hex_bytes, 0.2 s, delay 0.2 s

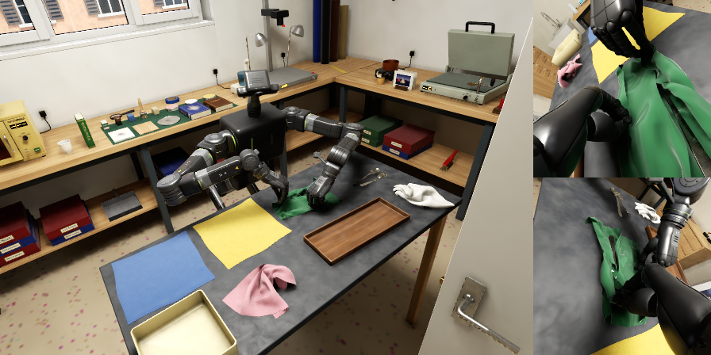R -8 779 1056, -1 100 0, 100 1 1, 0, tips 13 48 124, 22 51 126, 4 48 126, -13 47 122, -28 49 109. L 137 809 1021, 0 100 0, 81 1 59, 0, tips 16 -48 122, 24 -51 124, 7 -49 124, -10 -43 56, -22 -42 51. Base. Camera 823, -4 54 84, 100 8 0

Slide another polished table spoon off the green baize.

8247D0803800800800FFF800800800800800800800800800800800800800800800800800800800800800FFF800800800800800800800800800800800800800800800800800800
